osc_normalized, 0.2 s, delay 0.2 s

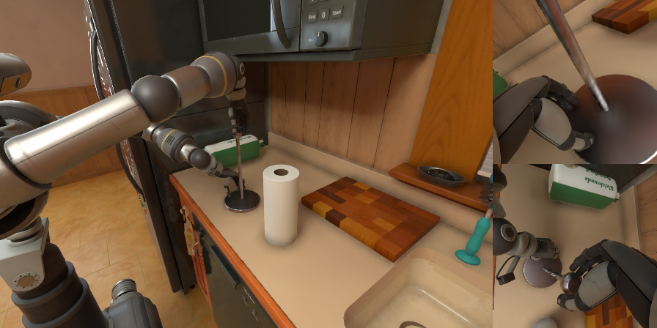R 669 -47 1193, -28 -39 -88, 59 65 -48, 37, tips 13 14 105, 17 64 106, 3 64 105, -10 64 102, -23 66 92. L 668 -11 936, 8 -22 -97, -99 -9 -7, 46, tips 13 -10 104, 18 -68 106, 3 -69 105, -10 -69 102, -23 -71 91. Camera 294 -716 1440, 47 77 -43, 84 -54 -6

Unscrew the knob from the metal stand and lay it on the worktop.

[-0.003, 0.000, -0.002, 0.001, -0.002, 0.177, 0.60, 0.006, 0.074, -0.023, 0.000, -0.049, -0.011, -0.001, -0.022, -0.010, 0.000, 0.000, 0.000, 0.000, -0.008, 0.000, 0.000, 0.000, 0.000, 0.000, 0.000, 0.000, -0.15, 0.000, 0.000, 0.000, 0.000, 0.000, 0.000, 0.000, 0.000, 0.000, 0.000, 0.000, 0.000, 0.000, 0.000, 0.000]
